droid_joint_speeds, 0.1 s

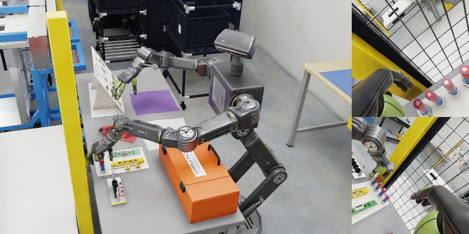R joints 81 43 -55 106 68 -78 27, 539 -131 272, 16 8 -98, 85 49 18, 96, tips 15 -12 123, 21 106 124, 4 106 125, -13 107 122, -28 104 102. L joints 80 16 -78 54 53 -62 42, 699 111 81, -1 -1 -100, -100 0 1, 72, tips 15 -3 125, 23 -90 126, 6 -90 126, -10 -40 66, -21 -39 59. Torso joints 421. Base. Camera 758 1541 1257, -23 -80 -55, -97 25 3

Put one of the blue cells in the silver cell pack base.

[0.00, 0.00, 0.00, 0.00, 0.00, 0.00, 0.00, 0.00, 0.000, 0.000, 0.000, 0.000, 0.000, 0.000, 0.000, 0.000, 0.000, 0.000, 0.000, 0.000, 0.000, 0.000, 0.000, -0.01, -0.01, 0.00, -0.01, -0.01, 0.01, 0.00, 0.37, 0.000, -0.074, 0.000, 0.000, 0.013, 0.000, 0.000, 0.000, 0.000, 0.000, 0.000, 0.000, 0.000, 0.000, 0.000, 0.000, 0.000, 0.000, 0.00]
